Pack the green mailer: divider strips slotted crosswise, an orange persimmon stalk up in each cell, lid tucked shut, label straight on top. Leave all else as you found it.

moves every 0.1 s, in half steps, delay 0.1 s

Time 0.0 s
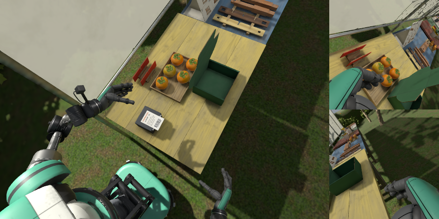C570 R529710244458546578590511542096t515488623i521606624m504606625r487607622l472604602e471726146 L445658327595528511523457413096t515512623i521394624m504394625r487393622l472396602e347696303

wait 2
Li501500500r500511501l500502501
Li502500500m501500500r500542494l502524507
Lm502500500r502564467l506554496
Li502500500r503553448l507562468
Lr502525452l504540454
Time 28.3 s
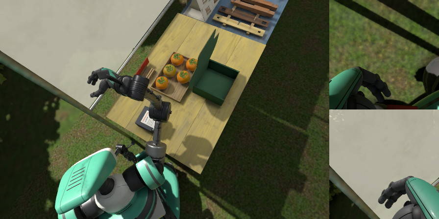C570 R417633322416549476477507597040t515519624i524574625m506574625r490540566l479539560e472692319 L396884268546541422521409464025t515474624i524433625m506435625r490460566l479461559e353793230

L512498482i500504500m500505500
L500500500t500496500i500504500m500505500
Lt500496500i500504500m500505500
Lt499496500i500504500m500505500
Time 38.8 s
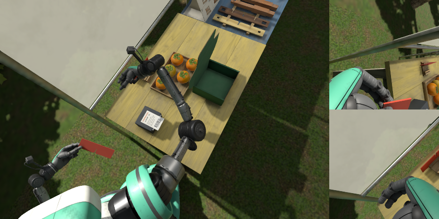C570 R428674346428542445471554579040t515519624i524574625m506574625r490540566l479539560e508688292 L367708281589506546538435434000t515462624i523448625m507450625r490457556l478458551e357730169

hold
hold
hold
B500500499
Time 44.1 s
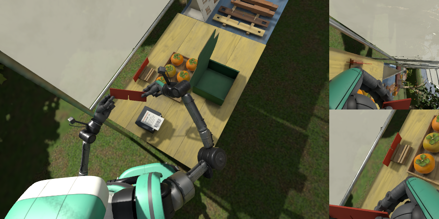C570 R453685338413541473500555583000t515537625i524552626m506553626r490540566l479539560e528696264 L414684336578461549525448419000t515462624i523447625m507450625r490457556l478458551e362732221

Rt502517493r500500497
Ri498491497m499491496r500500497l501501498
Rl501501498 Lt499487495i499504498m499506497
Rr500500497l501501498 Lt500496499i500501500m500502499
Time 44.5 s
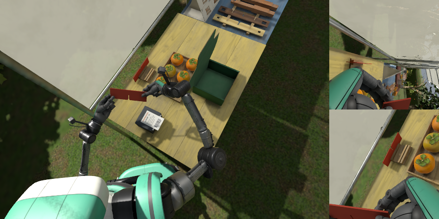C570 R453685338413541473500555583000t515539624i524552625m506552625r490540562l479540556e528696264 L414684336578461549525448419000t515462624i523447625m507450625r490457556l478458551e362732221

Rt502517494r500500497l500500498 Lt500501500i500499500m500499500
Lt500501500i500499500
Rr500501497l500500498 Lt500501500i500498500m500498500
Lt500502500i500497500m500497500
Lt500505500i500493500m500492500r500501501l500501501
Rr499501499l500501498 Lt500505500m500491500r501503503
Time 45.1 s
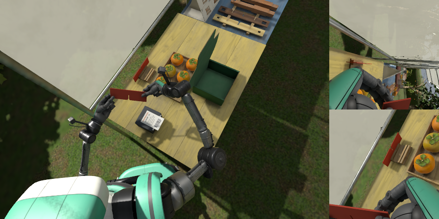C570 R453685338413541473500555583000t515538624i524551626m507552625r490541557l479540553e528696264 L414684336578461549525448419003t515464624i523445625m507448625r490457556l478458551e362732221

Lt500503500r500502506l500501504
Lt500499500r500501504l501501504
Rr500502499 Lt500499500r500500503l501501506
Lr500500502
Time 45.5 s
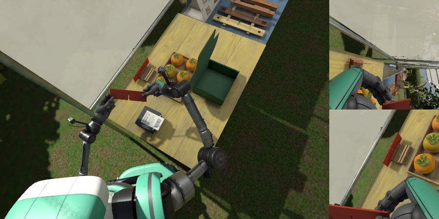C570 R453685338413541473500555583000t515538624i524551626m507552625r490542556l478541551e528696264 L414684336578461549525448419014t515468624i523439625m507439625r490460561l478460555e362732221

Lr500500502l500501504
Lr500500502l500500502
Lr500500502
L497502497t500503500i500497500m500497500r500500502l501500501
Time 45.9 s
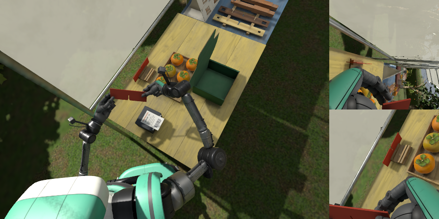C570 R453685338413541473500555583000t515538624i524551626m507552625r490543556l478541551e528696264 L414684336578461549525448419014t515468624i523439625m507439625r490460563l478461559e362732221

L475512484t500509500i500491500m500491500r500500502e462500481
L453522469501500502500t500513500i500487500m500487500e435496463
R498498499 L446520469500502515500t500510500r500500501e420490469
R496498499501500498500 L455508479501506527500
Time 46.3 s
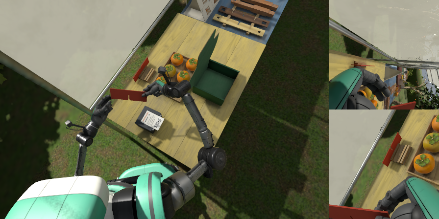C570 R453685338413541473500555583000t515538624i524551626m507552625r490543556l478541551e528696264 L407688332579464549527448419037t515479624i523427625m507427625r490460566l479461560e351731215

R495498505511494493500 L476494496502508539500
R495496512522488488500 L492484508502510547500
R493492514531482484500 L499480513501510549500
R491492515536480480500 L501480512501510549500
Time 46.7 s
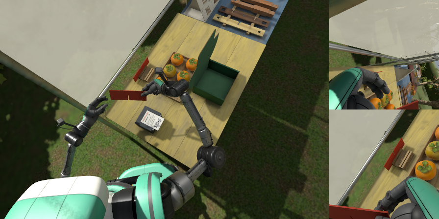C570 R452685339417549473499546589000t515538624i524551626m507552625r490543556l478541551e528695265 L404687331589486544535458416040t515480624i523425625m507425625r490460566l479461560e340727220

R489490515538478480500 L505478511502508549500
R487490514538478480500 L508478508503506551500
R489492515538478480500 L512478505503504551500e475456564
R489492513538480480500 L517478502503504551500
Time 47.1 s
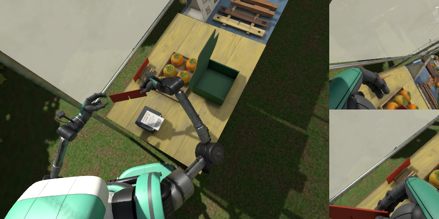C570 R450684343432570478487519597000t515539624i524551626m507552625r490543556l478541551e526693270 L406684333589522540544476414040t515481624i523425625m507425625r490460566l479461560e331717236

R489492513536480480500 L522476498503502551500
R489492513536478480500 L526474495503500551500
R489492513536478480500 L530476494503498551500
R491492513536480480500 L533478491504498548500
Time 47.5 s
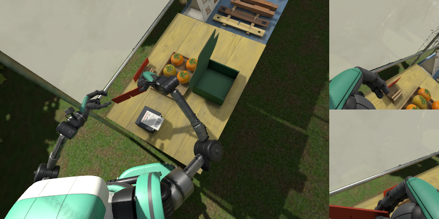C570 R449683346444582487475498597000t515539624i524551626m507552625r490543556l478541551e524692272 L409681333578549540549493413040t515481624i523425625m507425625r490460566l479461560e331710247

R492494508529484484500 L535478491504498548500
R493496506522488488500 L538484494504498547500
L536504505502498532500e528466542
L533522514502500514500
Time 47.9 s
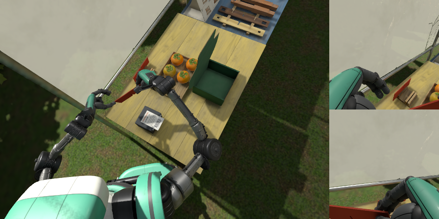C570 R448683348455589498463483592000t515539624i524551626m507552625r490543556l478541551e524691273 L416678332557570543550513414040t515481624i523425625m507425625r490460566l479461560e336701260

L518520512
L505508505500500500500
hold
hold
hold
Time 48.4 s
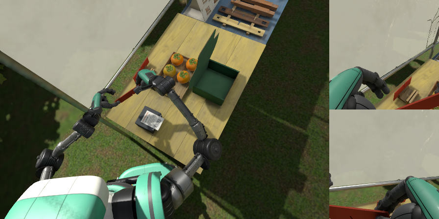C570 R448683348454589498463483592000t515539624i524551626m507552625r490543556l478541551e524691273 L419682334554572544549515414040t515481624i523425625m507425625r490460566l479461560e339699263

hold
L511512510500504500500t500495500i500505500m500505500
L521524517502506499500
R500500500 L526528520502506499500t500495500i500505500m500505500
L523522517499504498500t500496500i500505500m500505500
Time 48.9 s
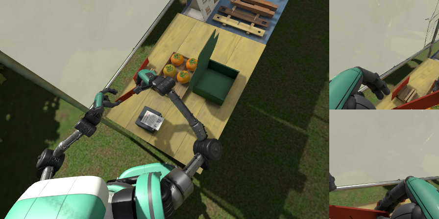C570 R448683348454589498463483592000t515539624i524551626m507552625r490543556l478541551e524691273 L421684335555572543547515413034t515477624i523429625m507429625r490460566l479461560e340700263

L518520512t500496500i500505500m500505500
L515520511t500496500i500505500m500505500
L515520511t500496500i500505500m500505500
L513518511t500496500i500505500m500505500
